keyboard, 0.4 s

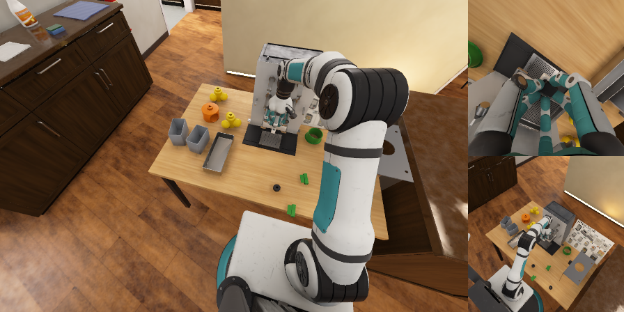R 199 628 577, -1 100 -9, -83 4 56, 20, tips 0 -18 145, 23 -8 147, 11 14 145, -11 14 145, -18 -5 145. Base. Head 16 58. Camera 815, 0 85 53, 100 0 0

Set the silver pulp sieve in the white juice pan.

> d5 f9 w14 x15
